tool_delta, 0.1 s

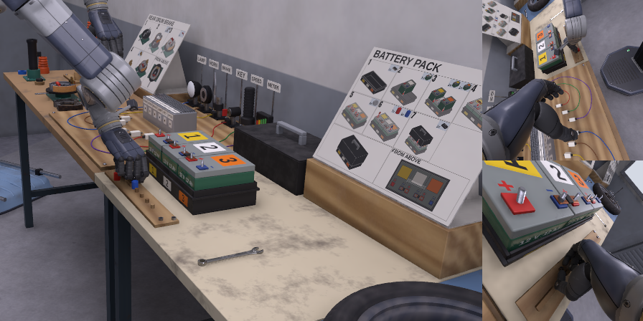R -245 530 1330, -1 100 1, 80 1 -60, 4, tips 18 34 105, 18 62 108, 6 43 74, -10 40 66, -21 39 59. L -394 283 1646, -19 97 18, -69 -26 67, 85, tips 15 3 124, 21 -97 125, 4 -97 125, -12 -98 122, -27 -94 107. Base. Camera 534, 2 32 95, 100 -6 0

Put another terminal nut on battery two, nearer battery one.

R501499501500500500497t500502501i501495500m500500500r500500500l500500499 L500500500500500500501t500500499i500500500m500500500r500500500l499497499 B500500500
